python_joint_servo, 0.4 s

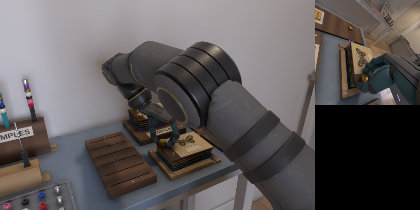R joints -23 49 -34 64 -1 101 134, 497 -38 59, 0 0 -100, -77 -63 0, 25, tips 13 21 104, 20 58 105, 5 58 105. Torso joints 425. Base. Camera 48 268 399, 77 -50 -40, -55 -84 -2
arm.servo_j([-0.407, 0.848, -0.595, 1.110, -0.017, 1.758, 2.335])
arm.gripper.move(0.025)
arm.move_thumb(0.013, 0.021, 0.104)
arm.move_index(0.020, 0.058, 0.105)
arm.move_middle(0.005, 0.058, 0.105)
torso.move(0.425)
base.move(0.000, 0.000, 0.000)

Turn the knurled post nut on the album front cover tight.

arm.servo_j([-0.603, 0.521, -0.573, 1.608, -0.393, 1.208, 1.872])
arm.move_thumb(0.012, 0.020, 0.105)
arm.move_index(0.020, 0.059, 0.105)
